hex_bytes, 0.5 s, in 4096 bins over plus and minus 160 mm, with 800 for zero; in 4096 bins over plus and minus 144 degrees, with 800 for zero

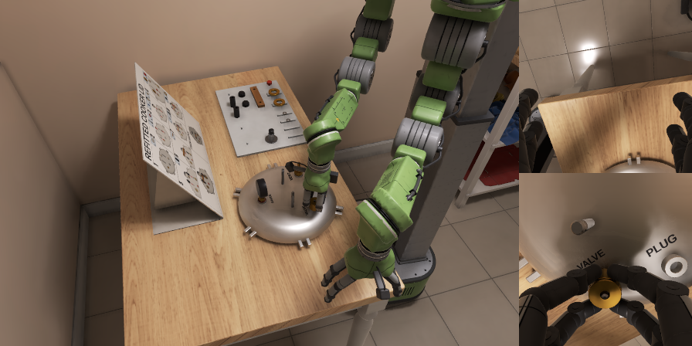R 133 888 739, 0 100 0, 31 0 95, 4, tips 19 -11 145, 18 10 145, -18 10 145, -18 -10 145. L 195 792 419, 0 100 1, -100 0 -7, 126, tips 18 74 147, 18 -74 147, -18 -74 147, -18 74 147. Base. Camera 1730, -2 72 70, 100 3 0

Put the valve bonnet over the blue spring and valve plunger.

7F47F580B801801B72FFF800800800800800800800800800800800800800800800800800800000800800800800800800800800800800800800800800800
